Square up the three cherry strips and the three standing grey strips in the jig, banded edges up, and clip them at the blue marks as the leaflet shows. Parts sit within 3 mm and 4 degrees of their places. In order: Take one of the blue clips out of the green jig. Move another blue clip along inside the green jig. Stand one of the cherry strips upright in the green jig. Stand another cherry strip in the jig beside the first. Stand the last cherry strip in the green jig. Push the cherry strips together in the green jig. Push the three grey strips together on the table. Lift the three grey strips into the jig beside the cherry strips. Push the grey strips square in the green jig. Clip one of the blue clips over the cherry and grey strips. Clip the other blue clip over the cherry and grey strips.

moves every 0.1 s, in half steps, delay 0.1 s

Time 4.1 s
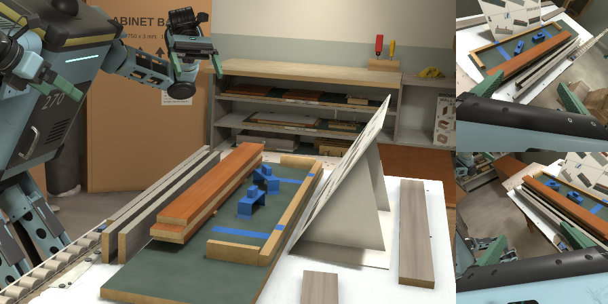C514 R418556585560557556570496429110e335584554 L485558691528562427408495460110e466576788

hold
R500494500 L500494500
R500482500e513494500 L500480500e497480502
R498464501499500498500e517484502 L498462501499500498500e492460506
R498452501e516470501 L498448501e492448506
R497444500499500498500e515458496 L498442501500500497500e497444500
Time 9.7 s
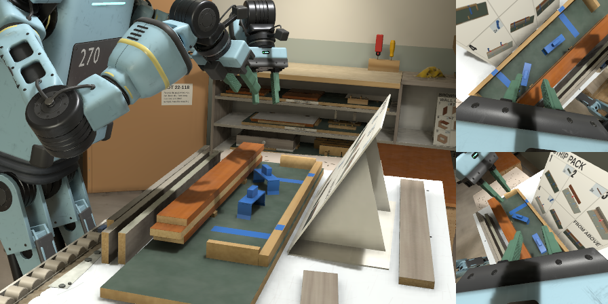C514 R514551587548570554578495438040e432557521 L526566632511593465405500469040e502546720

R509570508454468532500 L502554493506500501500
R496576498456468531500 L500548497503500500500
R492588493466474525500 L499542498
R494596495479484516500 L500536500
R498584497490494507500 L500528500
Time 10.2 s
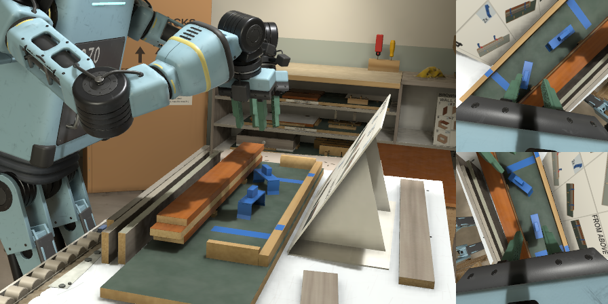C514 R516572588514593533593500462040e448549530 L527580631509595469405500470040e501550718

R500560500 L500520500
R500530500499500498500 L500512500
R498512501
hold
hold
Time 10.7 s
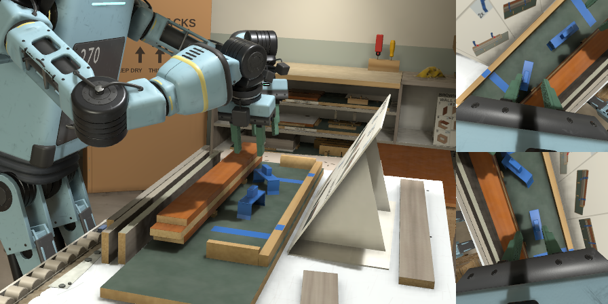C514 R516583588512595530593500464040e446554532 L527583631510595469405500470040e500553719

hold
R504522499 L504522502
R508546501 L506546505
R511564504 L508566507502500499500
R514566505e493530518 L509568506
R510562503 L506564505
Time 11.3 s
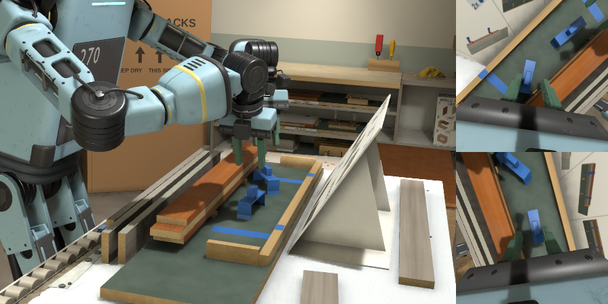C514 R517592588512595530593500464040e445557533 L528592632510595469405500470040e498556720

R506552501500500500490 L505552504500502500490
R503540500 L501540502
R501532502 L500532500500500500500
R500518500 L500518500
L500506500
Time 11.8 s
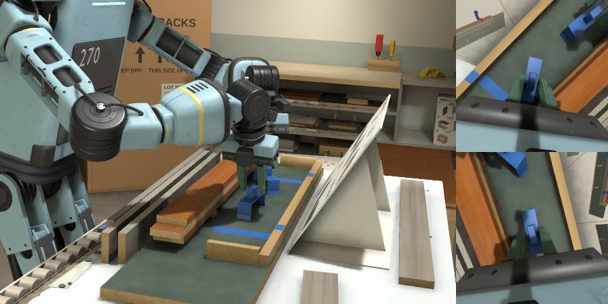C514 R519605589512595530593500464030e444562536 L529605633510595470404500471030e495560720

hold
hold
hold
R500500500500500500470 L500500500500500500470
hold
hold
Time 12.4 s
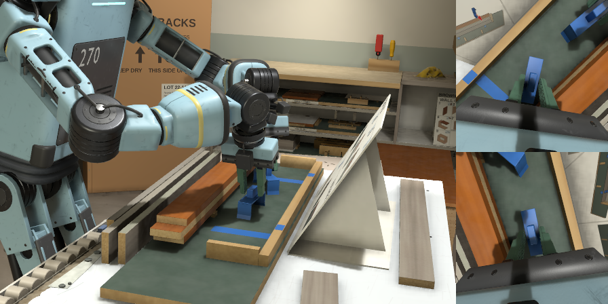C514 R519606589512595530593500464021e444562536 L529606633510595470404500471022e495561720

hold
R500484500 L500486500
R500456500 L500460500
R500428493500502500500 L504432502500498500500
R497414482500508500500 L507418510500494500500
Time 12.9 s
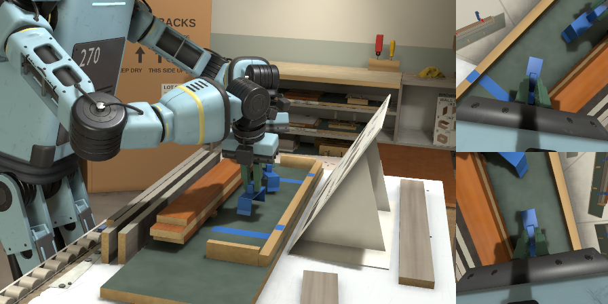C514 R519602589512595530593500464013e444561535 L529602632510595470404500471013e496559720

R489428458500522500500 L520428527500482500500
R481462424500540500500 L541456554501466502500
R475492401501552502500 L555482576501452502500
R476500392503556500500 L564492585500446500500
R475502391500556500500e431502452 L565498583500446500500
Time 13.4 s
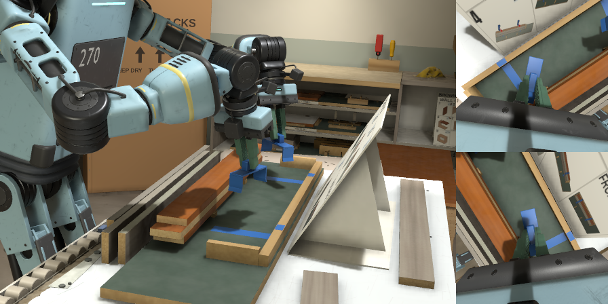C514 R515588573520595526580500440013e437556525 L537588643516595473414500449013e497553727

R475502391500556500500e433500458 L569502581502448499500
R474504392500556500500 L576502571502450499500
R475502391500556500500 L586502558502454499500
R472502390498556501500 L596502538500460500500
R472504390498556501500 L600504520499468498500
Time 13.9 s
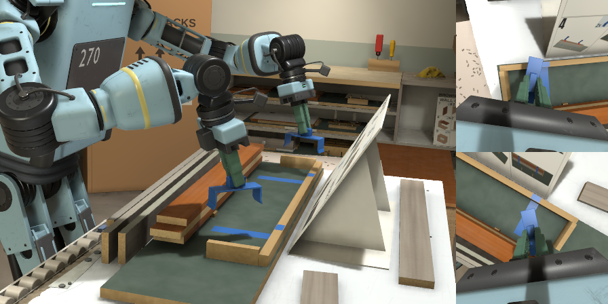C514 R508588544531594513538501408013e419554513 L557588663527595484448501415013e497550732

R472504390500556500500 L600510507500474497500
R471502389500556500500 L597518499502476499500
R472512396500552500500 L576536498502482499500
R477530410500546500500 L543562497500490497500
R483550438498532501500 L519578498
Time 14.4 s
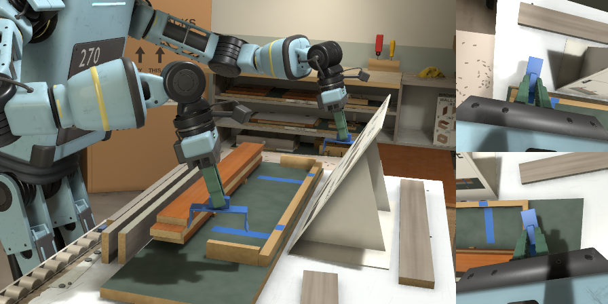C514 R500590514533594497487501401013e406550507 L582592666530595491471501404013e503546716

R493566470497516500500 L506576498
R498566494 L502562499
R501552502 L499546498
R501530502 L499526498
L497512500
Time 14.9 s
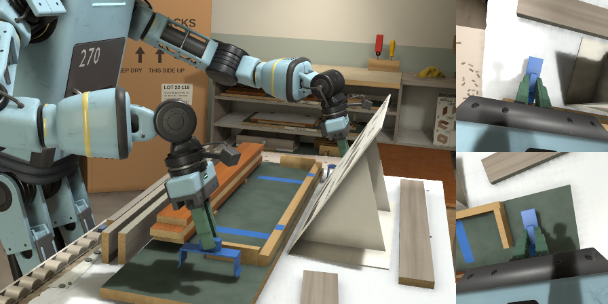C514 R498606506532594491472500404013e403554508 L585610666531595492472501404013e502552710

hold
hold
hold
R500502500500500500523 L502502499500500500523
hold
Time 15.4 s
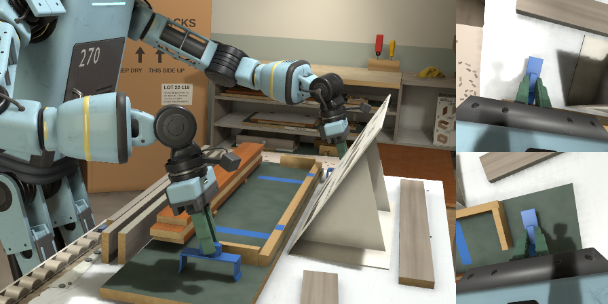C514 R498606506532594491472500404014e403554508 L584611666531595492472501404013e502552710

hold
L500496500
R499484498 L500486500
R499456498 L500470500
R501430504500498500500 L500448500
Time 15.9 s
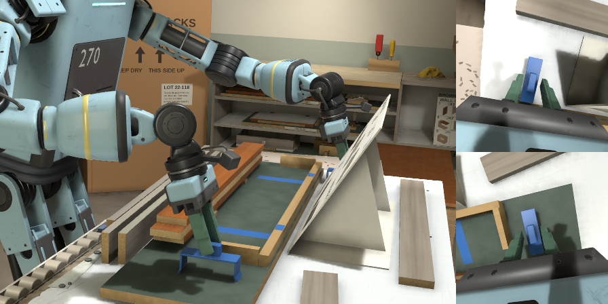C514 R498604506532594491472500404036e403554508 L585609666531595492472501404036e502552710

R501416514500494500500 L500434503
R501422537501486502500 L497426500500502500500
R502440569501472502500 L492422499500506500500
R503466593500460500540 L478426497503516500509e502484523
R504486605500456500540 L462432493504528499500
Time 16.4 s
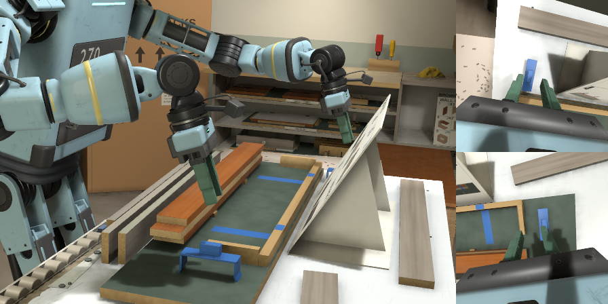C514 R498585519533594497492500400038e406548506 L582588666531595491466502406044e504545716

R503498610500454500540 L446448491506538498500
R503502610501454502532 L434462489506546495500
R503500610501454502500 L429472489506550495500
R503500610500452500500 L429474489506552498500
R502500612500452500500 L429476489506552498500
